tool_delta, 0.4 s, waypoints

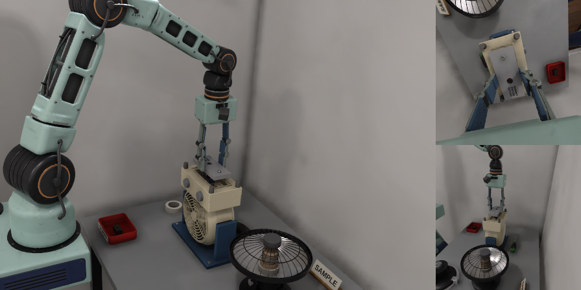R 23 577 1207, 0 100 0, -87 0 -49, 51. Base. Camera 841, 3 40 92, 100 -7 0

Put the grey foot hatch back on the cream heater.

R500500519500500500490 B500500500
